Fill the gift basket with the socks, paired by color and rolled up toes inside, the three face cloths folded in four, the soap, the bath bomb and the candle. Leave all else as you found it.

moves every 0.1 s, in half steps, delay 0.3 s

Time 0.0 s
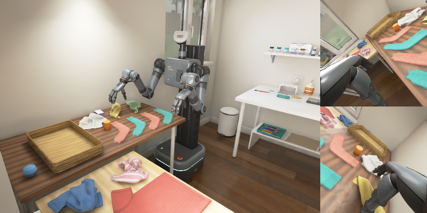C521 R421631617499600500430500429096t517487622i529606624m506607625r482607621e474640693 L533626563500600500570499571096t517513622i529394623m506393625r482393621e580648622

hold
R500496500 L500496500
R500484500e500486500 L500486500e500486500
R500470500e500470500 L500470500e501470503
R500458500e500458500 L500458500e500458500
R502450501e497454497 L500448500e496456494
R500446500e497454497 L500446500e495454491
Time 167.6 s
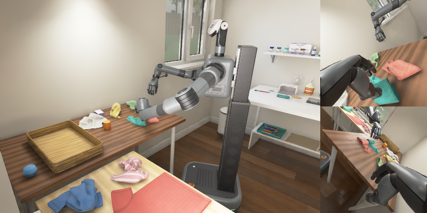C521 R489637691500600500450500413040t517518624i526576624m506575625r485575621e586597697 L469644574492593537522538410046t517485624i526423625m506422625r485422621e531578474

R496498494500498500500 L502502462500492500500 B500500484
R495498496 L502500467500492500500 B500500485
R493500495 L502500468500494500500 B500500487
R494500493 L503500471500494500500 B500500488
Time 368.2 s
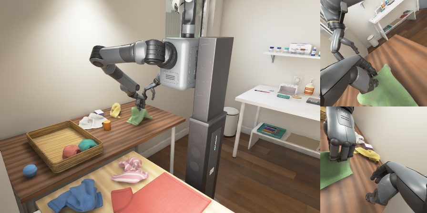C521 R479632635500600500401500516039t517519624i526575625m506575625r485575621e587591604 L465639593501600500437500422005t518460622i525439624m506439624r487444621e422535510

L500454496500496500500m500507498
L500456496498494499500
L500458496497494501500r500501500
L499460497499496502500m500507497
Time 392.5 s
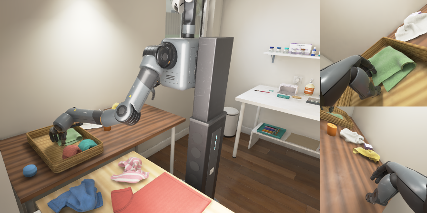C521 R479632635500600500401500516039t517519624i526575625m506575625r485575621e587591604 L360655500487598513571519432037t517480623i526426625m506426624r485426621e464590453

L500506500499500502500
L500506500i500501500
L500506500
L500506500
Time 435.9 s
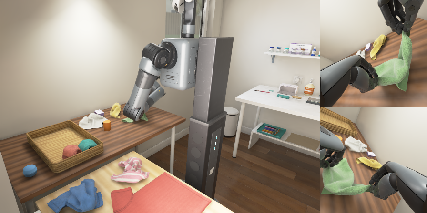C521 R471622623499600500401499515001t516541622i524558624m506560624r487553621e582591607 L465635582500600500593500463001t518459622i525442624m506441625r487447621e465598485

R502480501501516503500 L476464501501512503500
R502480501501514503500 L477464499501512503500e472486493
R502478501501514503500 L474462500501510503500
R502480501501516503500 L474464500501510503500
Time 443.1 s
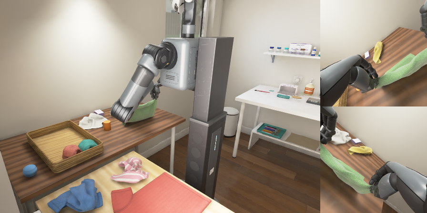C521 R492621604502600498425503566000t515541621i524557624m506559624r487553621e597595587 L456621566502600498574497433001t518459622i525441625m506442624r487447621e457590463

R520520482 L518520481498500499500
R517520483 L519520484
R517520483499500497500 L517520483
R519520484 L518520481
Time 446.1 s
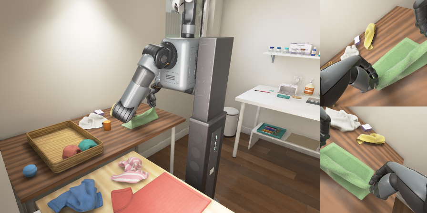C521 R486637605522596482425529560000t515541622i524556624m506558624r487553621e582599591 L455640563523596482575471440001t518460622i524442625m506443624r487447621e458591465

R476526516497498492500 L483522510495498491500
R474528516497498492500 L484524509494498493500
R474528516494498493500 L484524509496498494500
R479530515495498496500 L486526507496498494500
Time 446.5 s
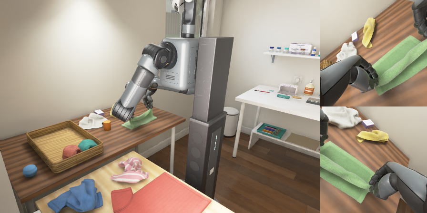C521 R481642608527594478426535557000t515541622i524556624m506558624r487553621e576599593 L452644564528594479574465442001t518460622i524442625m506443624r487448621e457592469

R482534512495498496500 L486528507496498494500
R483536510496498494500 L488530508496498494500
R483532510498498495500m500495499 L489526506497498497500
R489520506 L492518503
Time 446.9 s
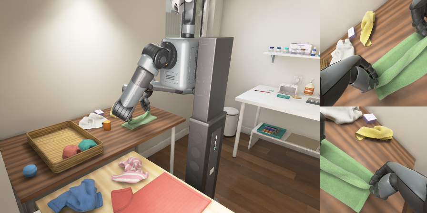C521 R476650612533591475427542554000t515541622i524556624m506558624r487553621e567598596 L448650566534591475573458445001t518460622i524442625m506443624r487448621e456593474

hold
Rt503514495 L502498501500500500500
L503498499
Ri499491496
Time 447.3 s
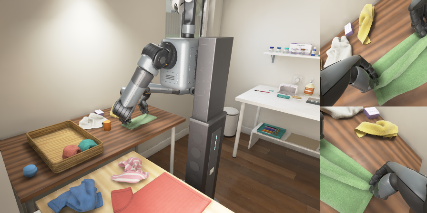C521 R474654613536590474428544553000t515540622i524556624m506558624r487553621e563598596 L447654567535590474572456447001t518460622i524442625m506443624r487448621e456593476

hold
Rm500495498
R500502500501500503500 L503502499502500501500
R500506500502500505500 L505504498503500503500
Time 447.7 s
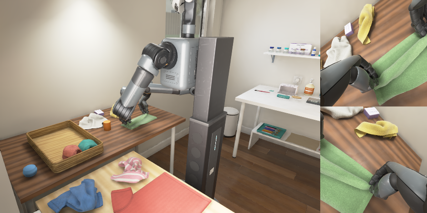C521 R474654613535590474428544553000t515541622i524556624m506558624r487553621e563598596 L447654567535590474572456447001t518460622i524442625m506443624r487448621e456593476

R500510500504500506500 L506508496504500506500
R500510500506500507500e514500501 L507510494505500509500
R500508500504500506500 L506508496
L503504497501500503500
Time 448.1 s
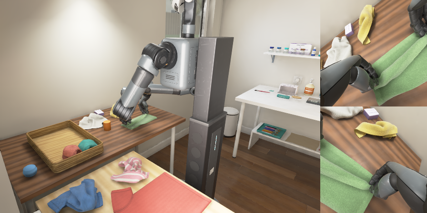C521 R474655614533591475427541554000t515541622i524556624m506558624r487553621e564598596 L448655567534591476573458446001t518460622i524442625m506443624r487448621e457593475

L501502498
R500500500
hold
R501500498502500501500t503512496i499492497 L500500500501498503500t501485494i499510496m500505498r500499500
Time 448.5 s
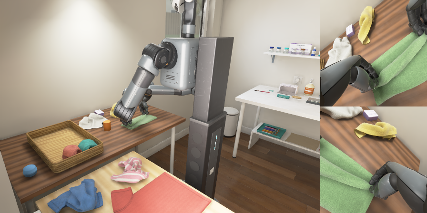C521 R474656614530593477425538555000t515541622i524556624m506558624r487553621e566598596 L448656566530593478574462445001t518460622i524442625m506443624r487448621e458593473

R501500498505500504500t502505499i500496499m500498499r500503500 L500500500502498505500t500493498i500506498m500502499r500497500
R503498499506500507500t502496501i500502500m500501500r499507500 L503500499504500506500t499504501i500499500m500498501r499493500
R503498499504500506500t502495501m500499500r500505500 L503500499506500507500t499504501m500499500r500495500
R501500498504500506500t501490501i501507500m500504500r499507500 L503498499506500507500t499510501i500495500m500495500r499493500
R501500498506500507500i500504501m500502500r500502500 L501498498504500506500t499507501i500498500m500498500r500498500
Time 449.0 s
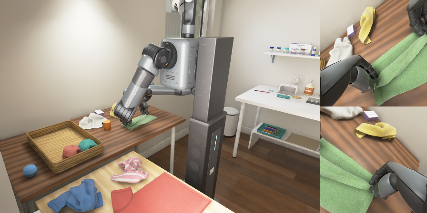C521 R473656613529593479425536555000t515541622i524556624m506558624r487553621e567598596 L448656566529593479576464445001t518460623i524442625m506443624r487447621e458594473

R503498499505500509500t500491500i501506500m500506500r499506500 L501500498504500506500t499510500i500495500m500495500r500494500
R502498501503500508500t500498500i500501500m500502500r500502500 L503500499504500506500t500505500i500499500m500499500r500498500
R500498500504500506500t500496500i500505500m500506500r499506500 L503498499506500507500t500505500i501495500m500495500r499494500e497498490
R501498498506500507500t500501500i500502500m500502500r500502500 L501498498506500507500t501499500i500498500m500498500r500498500
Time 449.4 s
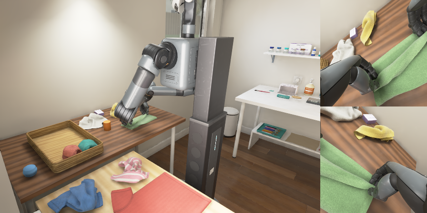C521 R474656613525595482423530556012t517532623i525561624m506561624r486561621e570599595 L448656566524595482577470444013t517468624i525439625m506439624r486440621e459594470

R501498498506500507500t500495500i501506500m500506500r499506500 L500500500504500506500t500503500i501494500m500494500r499494500
R503498499504500506500t500499500i500502500m500501500r500502500 L502500501504500506500t500499500i500498500m500498500r500498500
R503500499504500506500t500494500i501505500m500505500r499506500 L503500499504500506500t500505500i501495500m500495500r500494500
R503498499506500507500t500499500i500501500m500501500r500501500 L501498498505500509500t500501500i500498500m500499500r500499500
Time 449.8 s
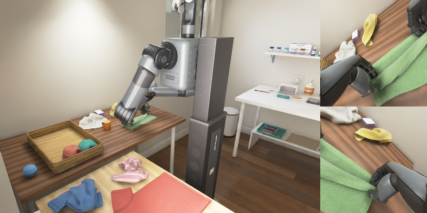C521 R474656613520597486422524557021t517528623i525565625m506566624r486565621e573599594 L449655566520597486578476443022t517473624i525435625m506435624r486435621e459593468

R503492499506500507500t500494500i500505500m500505500r500505500 L503492497505500509500t500506500i500495500m500495500r500495500
R503482497505500509500t500499500i500501500m500501500r500501500 L503482497505502509500t500501500i500499500m500499500r500499500
R503476497505500509500t500495500i500504500m500505500r500504500 L503476497507504509500t500505500i500496500m500495500r500496500
R504474500507500509500t500499500i500501500m500501500r500501500 L503476497507504509500t501500500i500501500m500500501r500501500
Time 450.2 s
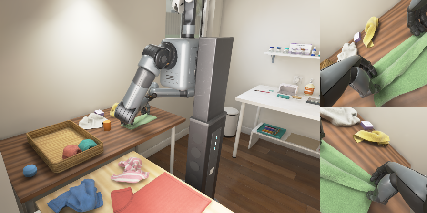C521 R474655613515598490421518558029t517524623i526570624m506569625r485570621e576599592 L449655566515598489579482442028t517476624i526431625m506431624r485430621e461594467

R505476498507500509500t500496500i500504500m500504500r500504500 L503476497507504509500t500504500i500496500m500496500r500496500
R503476497507500509500t500499500i500501500m500501500r500501500 L503474497507504509500t500500499i500501500m500501500r500500501
R503474499507500509500t500496500i500504500m500504500r500504500 L503474497507502509500t500505500i500495500m500496500r500495500
R504474500507500509500 L503476497507502509500m500497500
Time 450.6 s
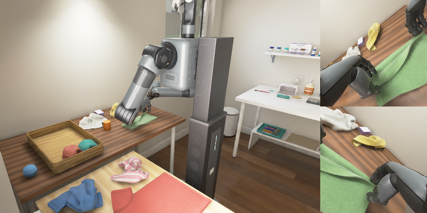C521 R475651613509599494420510559036t517521623i526573625m506573625r485573621e580599591 L449651566508599494579490440035t517479624i526427625m506427625r485427621e461593463

R503482499504500506500i500502500m500502500r500502500 L503482499
R503492499501500503500 L502490501501502503500t500501500
R500498500
hold
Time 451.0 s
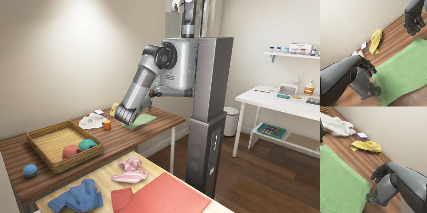C521 R475645613501600500419501559042t517518623i526576625m506577625r485577621e584599590 L450645565501600499578499438042t517482624i526424625m506424625r485424621e462592460

hold
R502496505500496500500 L497496497500508500500
R507488514500490500500 L496490494500520500500
R509482521502486501500 L495486491500528500500e467466474
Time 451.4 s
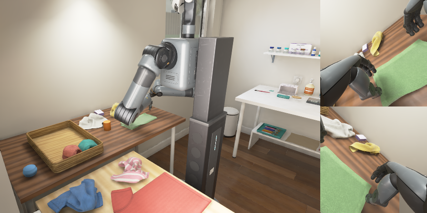C521 R475644613500600500419500559044t516517623i526577625m506577625r485577621e585599589 L450644565500600500578500437044t517483624i526423625m506423625r485423621e462592460

R509480521500486500500 L495484491501532498500
R509480521500484500500 L493484491501532498500
R511482521500484500500 L493484491500532500500
R511482521499486502500 L495484491502530501500
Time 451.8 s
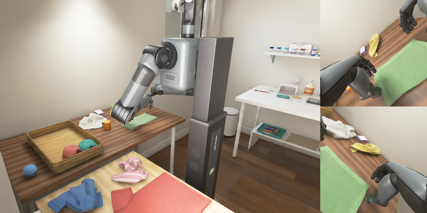C521 R477641616500600501415500553044t516517623i526577625m506577625r485577621e587596594 L449642564499600500567500426044t517483624i526423625m506423625r485423621e456586455

R511482521500486500500 L495484491500530500500
R511480521500484500500 L495484491500530500500
R510480523500484500500 L493486491500532500500
R508480523500486500500 L493484491500532500500
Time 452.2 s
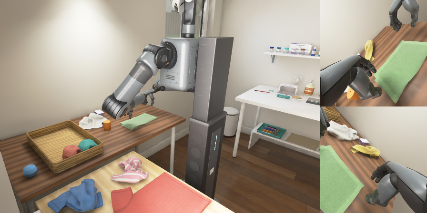C521 R479638620500600500410500543044t516517623i526577625m506577625r485577621e591592600 L448639562500600500548500412044t517483624i526423625m506423625r485423621e449578451

R509480521500486500500 L495484491500530500500
R509486516500488500500e511476528 L496488494501522498500
hold
hold
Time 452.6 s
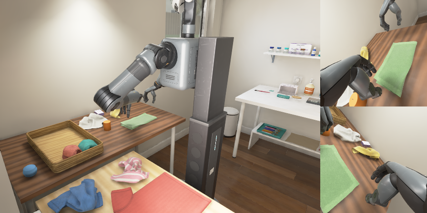C521 R481633625500600501405500532044t516517623i526577625m506577625r485577621e593587606 L446635560499600500526500403044t517483624i526423625m506423625r485423621e442568448

hold
hold
R499506491500486500500t500499500i500501500m500501500r500501500 L498498495500496500500
R500512483500474500500t500497500i500502500m500502500r500502500 L497496492500492500500
R501516481500468500500 L495494490499490502500
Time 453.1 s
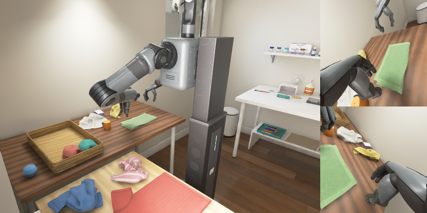C521 R482632627500600501404500528044t516517623i526577625m506577625r485577621e594586608 L446634560500600501519500402044t517483624i526423625m506423625r485423621e441566448

R499516480498468499500i500502500m500502500r500502500 L495494490499490502500
R497514480497468501500t500498500i500502500m500502500r500502500 L494496489500490500500
R500514478499468502500t500498500i500503500m500502500r500503500 L494496489498490499500
R499514480500468500500m500502500 L493494491500490500500
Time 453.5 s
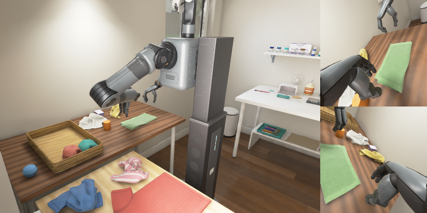C521 R482634624500600501401500512047t516515623i526578625m506579625r485579621e595583611 L445634558500600500524500403044t517483624i526423625m506423625r485423621e442566447

R500516478500468500500t500498500i500502500m500502500r500502500 L495494490500490500500
R499514480500468500500i500502500m500502500r500502500 L495496490500490500500e501494492
R499514480498468499500t500498500m500502500 L495496490500490500500
R499514480498468499500t501498500i500502500m500502500r500502500 L493496491500490500500
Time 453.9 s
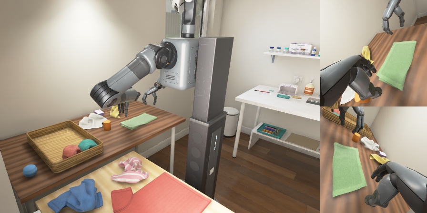C521 R481637619500600500401500488052t516513623i527581625m506581625r484581621e593579616 L444632556500600500531500405044t517483624i526423625m506423625r485423621e444565445

R497514480500468500500 L494496489500490500500
R496516477500468500500 L494494489499490502500
R497518475500468500500t500499500 L494494487499488502500
R494516476499470502500 L494494487500486500500
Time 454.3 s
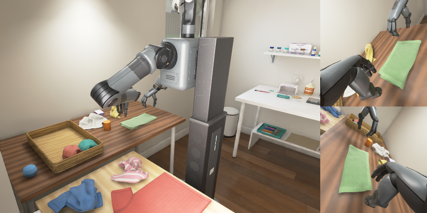C521 R481641614500600500408500462056t517511623i527583625m506583625r484584621e589575622 L442632553500600500539500408044t517483624i526423625m506423625r485423621e445564442

R494516476498470499500 L493494486500486500500
R494516478500470500500 L493494486500486500500
R494518476500470500500 L494494487500486500500
R494518476500470500500 L494494487500486500500
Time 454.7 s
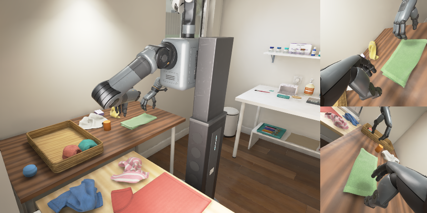C521 R480645609499600500419500441058t517510623i527584625m506584625r484584621e583575624 L441630551499600500548500412044t517483624i526423625m506423625r485423621e447564440

R494518478500472500500 L494496487500488500500
R497520486500482500500 L497496492500492500500
R498524495 L499498497
R500524500501500498500
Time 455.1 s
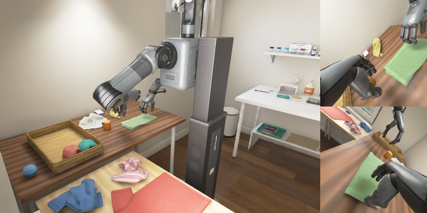C521 R479649604500600500434500424058t517510623i527584625m506584625r484584621e577576625 L440629548500600500556500417044t517483624i526423625m506423625r485423621e449564438

R502522501
R500514500 L500500500
hold
hold
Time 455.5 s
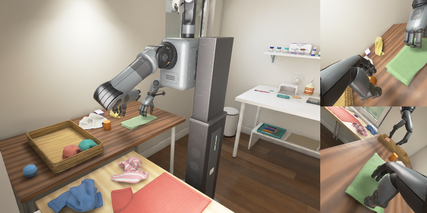C521 R478653603500600500439501421058t517510623i527584625m506584625r484584621e575578624 L439629547500600500558500419044t517483624i526423625m506423625r485423621e449564438

hold
R500500500
R500504500
R501506498
R501506498
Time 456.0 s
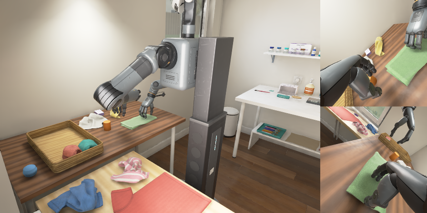C521 R478655603501600500439501421058t517510623i527584625m506584625r484584621e574578623 L439629547500600500558500419044t517483624i526423625m506423625r485423621e449564438

R500506500
R500506500
R500506500
R502508501
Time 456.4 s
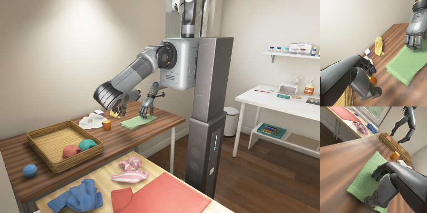C521 R478656603501600500439501421058t517510623i527584625m506584625r484584621e574579623 L439629547500600500558500419044t517483624i526423625m506423625r485423621e449564438

R502508501
hold
hold
Rm500501500
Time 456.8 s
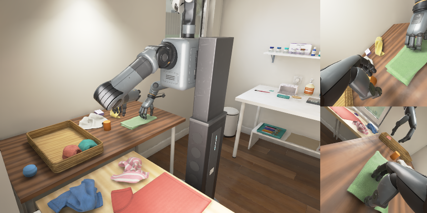C521 R478657603500600500439500421057t517510623i527584625m506584624r484584621e574579623 L439629547500600500558500419044t517483624i526423625m506423625r485423621e449564438

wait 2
Rt500503500i500498500m500500501r500495500
R503506503t500509500i500495500m500498500r501494500
Rt500514499i499492500m500496500
R504506506t501515499i499491500m500495500r500496500
R506506507t501512498i499491499m500494499r500496500
R506506507t501508499i499492499m500494500r501494500
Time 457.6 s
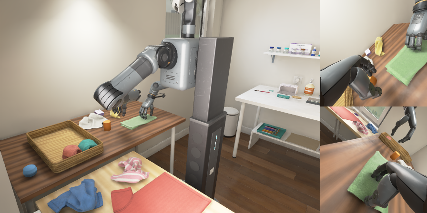C521 R478657603500600500439500421052t517514623i527582625m506583624r484580621e574579623 L439629547500600500558500419044t517483624i526423625m506423625r485423621e449564438

R506506507t500506499i499492499m500494500r501494500
R506506507t500502500i500495500r500495500
R506506507m500496500r500496500
R506506507500500500500t499499500r500496500
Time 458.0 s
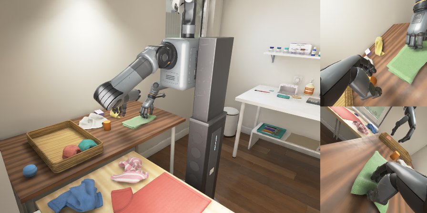C521 R479657604500600500439500421032t518527622i526574624m506578623r485575621e574579623 L439629547500600500558500419044t517483624i526423625m506423625r485423621e449564438

R506508507t499499501m500497501r500496500
R506508507t499498501
R506506507t500502500i500496500m500497500
R506506507t501508498i499493499m500496499r500498500
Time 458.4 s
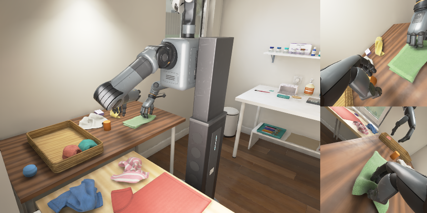C521 R479657605500600500439500421026t518529622i526571624m506573624r485570621e575579623 L439629547500600500558500419044t517483624i526423625m506423625r485423621e449564438

R506508507t501510498i499492499m500495499r500498500
R506508507r500498500
R506506507t500506499i500494499m500496500r500498500
R506506507t500505499r500497500
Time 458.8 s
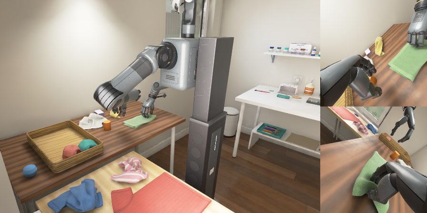C521 R480657605499600500439499421023t517530622i525569624m506571624r486567621e575579623 L439629547500600500558500419044t517483624i526423625m506423625r485423621e449564438

R506506507i500495499m500496500
R506506507500498500500t501505499i500495499m500496500r500497500
R506506507i500495499
R506508507t501505499i500494499m500497500r500498500
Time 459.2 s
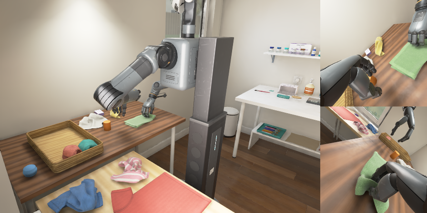C521 R481658606499600500439499421012t517537621i525564624m506567623r486564621e576578623 L439629547500600500558500419044t517483624i526423625m506423625r485423621e449564438

R506508507t501506498m500496499r500498500
R508506507r500498500
Ri499494498r500498500
R504508506t501506498
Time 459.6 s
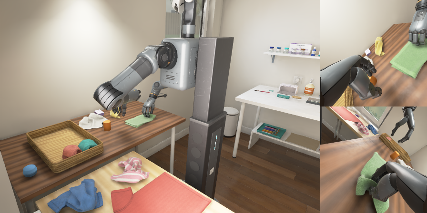C521 R481658607499600499439499421010t517538621i525563624m506565624r486562621e576578623 L439629547500600500558500419044t517483624i526423625m506423625r485423621e449564438

hold
R503506503
hold
hold
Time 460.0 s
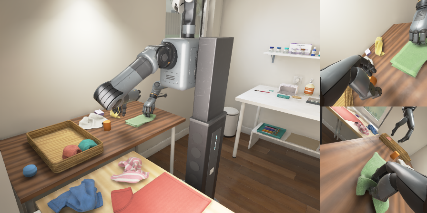C521 R482658607499600499439499421009t517538621i525562624m506564623r486560621e576578623 L439629547500600500558500419044t517483624i526423625m506423625r485423621e449564438

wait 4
R501498503
R501488503503502497500
R500482500504502495500
R497478497504500495500
R495476496503500497500
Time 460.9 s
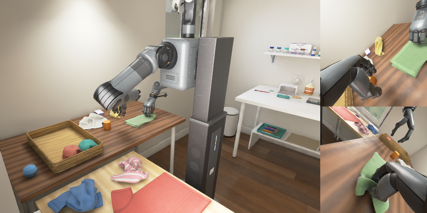C521 R482657607499600500439499421008t517538621i525562623m506563623r486560621e577578624 L439629547500600500558500419044t517483624i526423625m506423625r485423621e449564438

R497478497503500497500m500498500
R496480494503500497500
R494482493503500497500r500499500
R493482491503500497500t501507498m500498499
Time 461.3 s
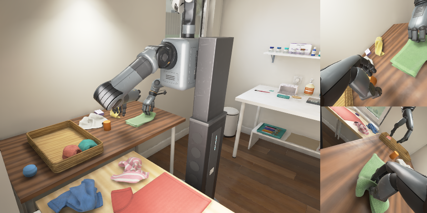C521 R481652607503600503439504421008t518538621i525561623m506563623r486559621e577576625 L439629547500600500558500419044t517483624i526423625m506423625r485423621e449564438

R491482490503500497500i500494499
R492484488503500497500
R492484488503500497500m500498500
R491484490503500497500t501508498m500497500r500499500
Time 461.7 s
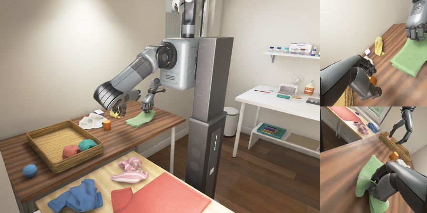C521 R480648606504600505439507421008t518537622i525561623m506562623r486559621e576575626 L439629547500600500558500419044t517483624i526423625m506423625r485423621e449564438

R493484491503500497500i500494498
R496490494t501509497
R499496497i499493498m500497499r500498500
hold
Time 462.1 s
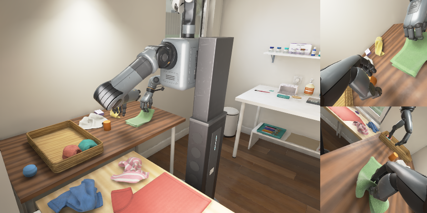C521 R478645603507599508439510422007t517537622i525561624m506562624r486558621e574575626 L439629547500600500558500419044t517483624i526423625m506423625r485423621e449564438

Rt501509497
R500500500
R499498497
R492494488503500497500t501510497m500497499
R485488479508498497500
R482486476509498495500
